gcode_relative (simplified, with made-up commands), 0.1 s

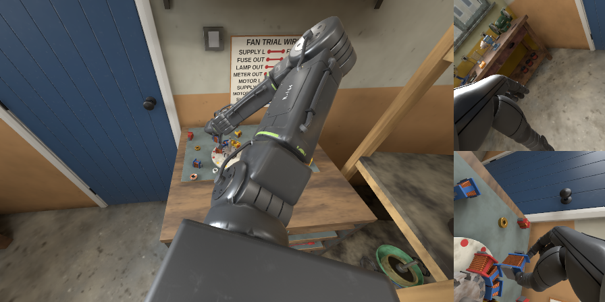R 265 -618 972, -12 -56 -82, 98 -22 0, 14, tips 13 21 104, 13 58 105, 5 37 53, -8 34 48, -18 34 44. L 504 262 1066, 0 0 -100, -100 0 0, 81, tips 13 10 103, 18 -89 104, 3 -90 105, -11 -90 102, -24 -88 86. Base. Head -75 43. Camera 73 -81 1407, 19 -71 -68, -97 -26 0

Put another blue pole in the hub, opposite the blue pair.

T1 G91 G1 X-6.4 Y9.0 Z0.2 A0.0 B0.0 C-4.1 S0.0
